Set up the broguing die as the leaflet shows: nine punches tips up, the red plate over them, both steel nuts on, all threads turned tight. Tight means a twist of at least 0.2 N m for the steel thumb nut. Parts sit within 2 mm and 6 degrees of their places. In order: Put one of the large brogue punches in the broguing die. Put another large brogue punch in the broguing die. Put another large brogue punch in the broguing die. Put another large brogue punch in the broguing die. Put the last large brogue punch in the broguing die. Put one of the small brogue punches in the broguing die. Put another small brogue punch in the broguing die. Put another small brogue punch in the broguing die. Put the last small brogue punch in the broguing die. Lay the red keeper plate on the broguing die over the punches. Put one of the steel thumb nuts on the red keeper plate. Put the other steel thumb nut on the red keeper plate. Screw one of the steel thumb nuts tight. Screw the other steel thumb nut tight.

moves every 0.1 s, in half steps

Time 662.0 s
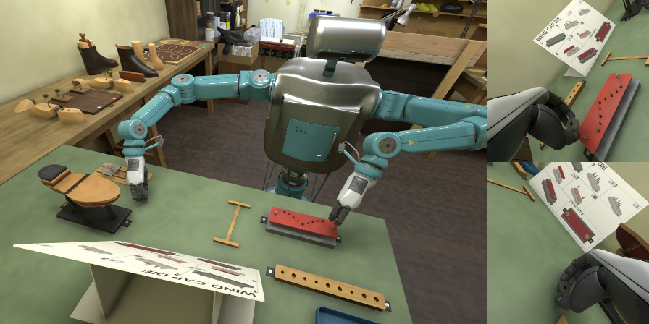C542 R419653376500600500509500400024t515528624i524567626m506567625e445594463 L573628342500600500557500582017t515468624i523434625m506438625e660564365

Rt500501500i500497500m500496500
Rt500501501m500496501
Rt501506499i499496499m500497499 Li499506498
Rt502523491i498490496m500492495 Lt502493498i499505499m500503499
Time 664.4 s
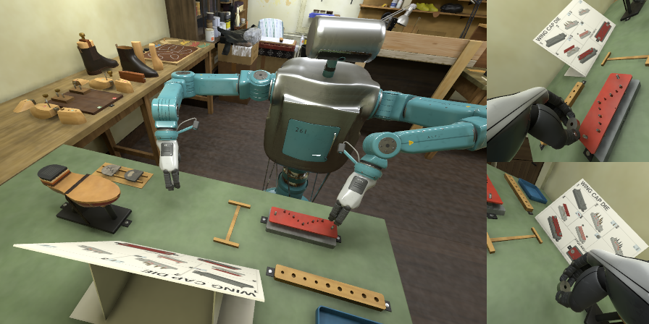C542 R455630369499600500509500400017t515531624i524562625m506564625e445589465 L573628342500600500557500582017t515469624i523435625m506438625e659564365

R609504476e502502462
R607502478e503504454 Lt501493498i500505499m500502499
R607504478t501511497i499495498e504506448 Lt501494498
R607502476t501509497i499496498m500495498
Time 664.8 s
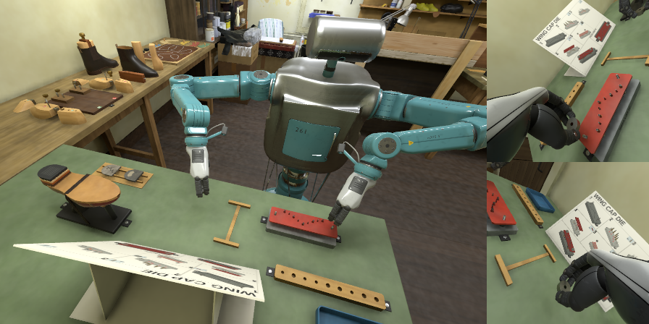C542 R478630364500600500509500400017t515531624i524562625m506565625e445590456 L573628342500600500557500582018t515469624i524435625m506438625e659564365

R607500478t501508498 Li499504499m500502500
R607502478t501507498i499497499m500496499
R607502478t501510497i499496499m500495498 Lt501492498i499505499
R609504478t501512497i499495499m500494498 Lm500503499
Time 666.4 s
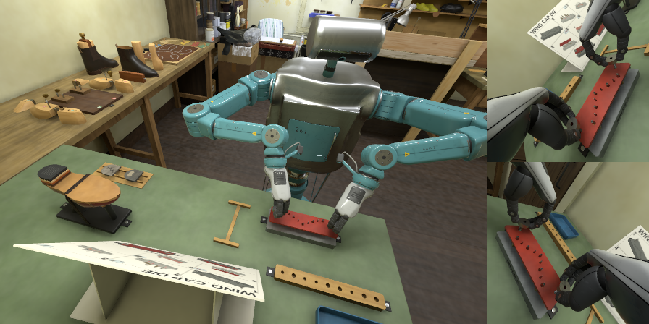C542 R533636352500600500509500400018t516531624i524563626m507565625e467598412 L575637341500600500557500582018t516469624i524435626m506438625e661569364

Lt500492498m500502499
Rt500508498m499496499 Lt501491498i499505499
Rt500507498i499497499
hold
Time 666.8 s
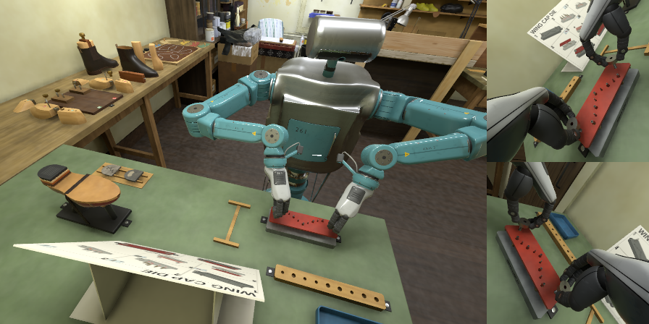C542 R533636352500600500509500400018t516531624i524563625m506565625e467598412 L575637341500600500557500582018t516469624i523434626m506437625e661569364

Lt501493498
Ri500497499
Rt500508498 Lt501494498
Ri500496499 L498498502m500502500
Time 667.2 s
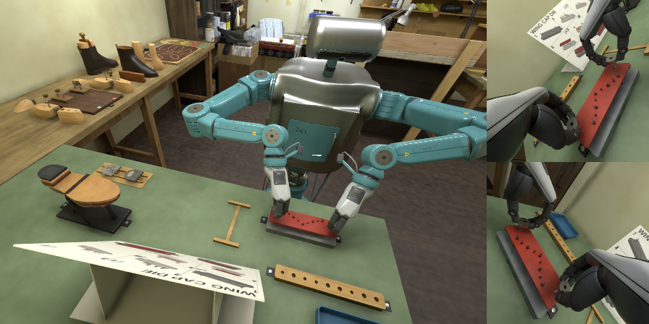C542 R533636352500600500509500400018t516531624i524563625m506565625e467598412 L575637341500600500557500582018t516469624i523434626m506438625e661569364

Rt500509497
hold
hold
R500502500m500495498 L504504498
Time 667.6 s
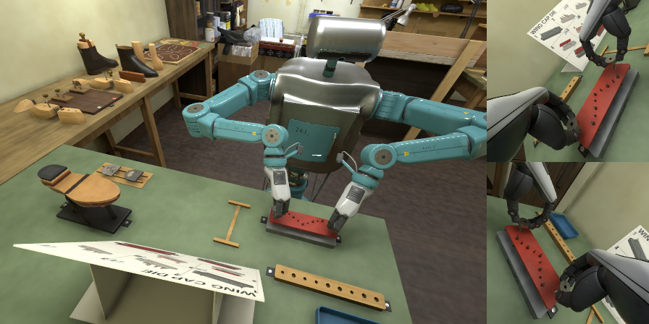C542 R533636352500600500509500400018t516531624i524563625m506565625e467598412 L575636341500600500558500582018t516469624i523435626m506438625e660569364

R500506502t500510498i499495499m500494498 L506506499
R500508502 L504508500
R500508500t500510497 L500506500
R500508500 L500508500
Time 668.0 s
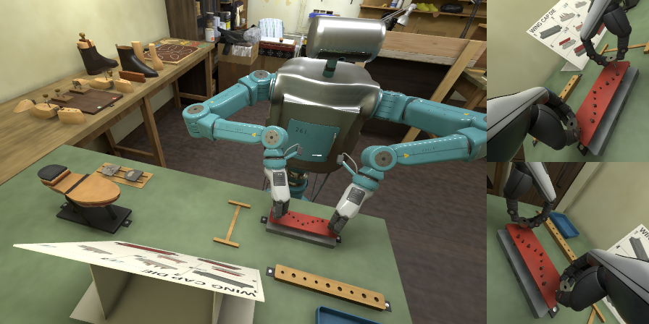C542 R533638352500600500509500400017t516531624i524563626m506565625e466599413 L575638341500600500557500582018t516469624i523435626m506438625e661570364

R500508500t500508498i499497499m500495498 L500506500
Rt500506498m500496498 L500504500
hold
Rt500507498
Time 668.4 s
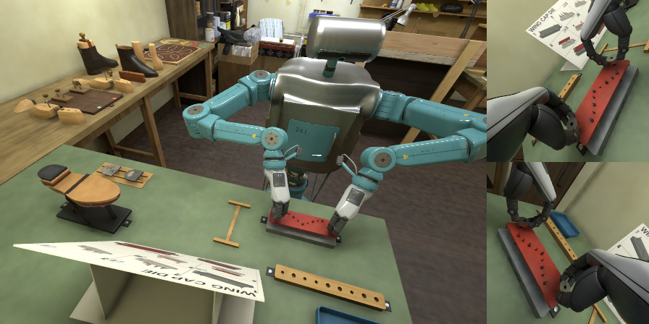C542 R533639352500600500509500400018t515531624i524563625m506564625e466599413 L576639341500600500557500582018t516469624i523435626m506438625e661570364

Rt500510498
Rt500511497i499495499m500495498
Rt500512497m500494498 Lt501494499
hold
Rt500510497
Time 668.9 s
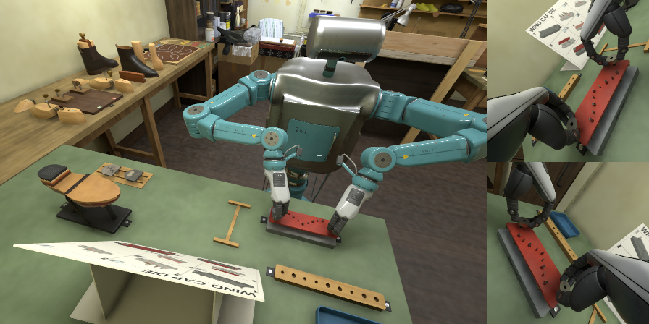C542 R533639352500600500509500400017t516531624i524563626m506565625e466599413 L576639341500600500557500582018t515469624i523435626m506438625e661570364

Rt500509497m500495498
R500502500 L500502500
R500506500t500510497 L500506500
R500508500 L500508500
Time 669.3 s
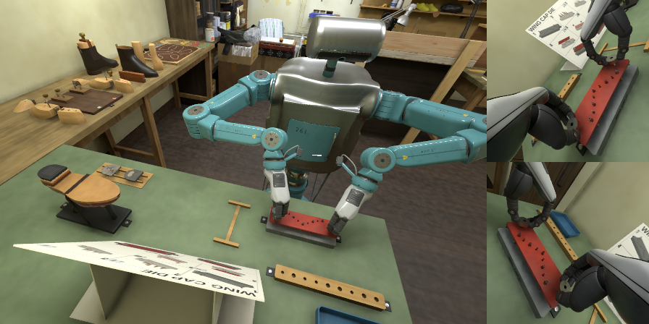C542 R533640352500600500509500400018t515531624i524563626m506565625e466600413 L576639341500600500558500582018t515469624i523435626m506438625e661571364

R498508500 L500508500
R498506500500518500500 L500506500500518500500e510498503
R498502500500552500500e529500473 L500504502500552500500
R498502500502576500500 L500504502502576498500t501493498i500504499e523482513
